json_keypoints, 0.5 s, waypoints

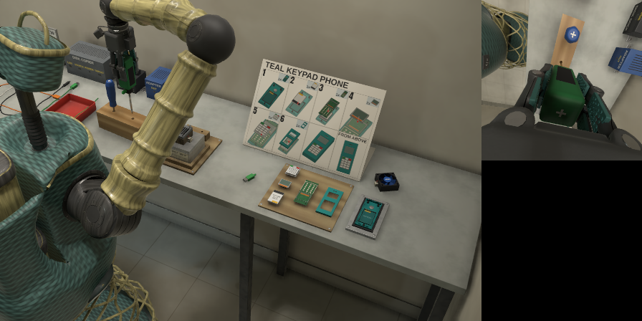R 473 124 260, 1 0 -100, 99 10 0, 42. Base. Camera -521 -1081 1192, 61 45 -65, 60 -80 1
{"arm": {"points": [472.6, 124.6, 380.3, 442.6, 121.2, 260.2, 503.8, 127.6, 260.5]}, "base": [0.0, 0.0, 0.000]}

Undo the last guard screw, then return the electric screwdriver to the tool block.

{"arm": {"points": [471.5, 124.3, 355.6, 447.4, 121.6, 235.4, 496.9, 126.8, 235.7]}}
